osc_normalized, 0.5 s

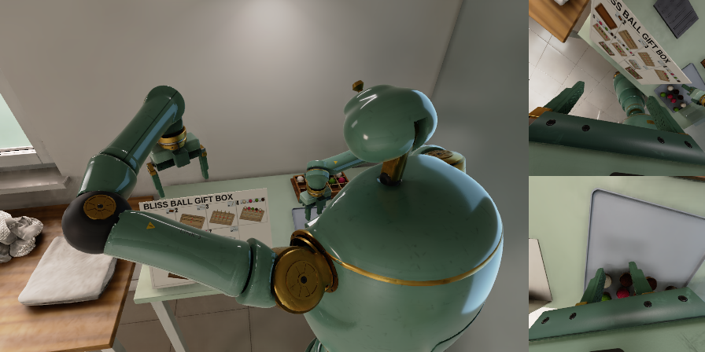R 380 -165 84, 1 -1 -100, -13 -99 1, 42. L 425 277 433, 0 0 -100, 0 -100 0, 110. Base. Camera -178 433 891, 66 -44 -61, -58 -81 -3

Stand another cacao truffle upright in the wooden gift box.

[-0.354, -0.014, -0.126, 0.001, -0.001, 0.264, 0.23, 0.000, 0.000, 0.000, 0.000, 0.000, 0.000, -1.00, 0.000, 0.000, 0.000]
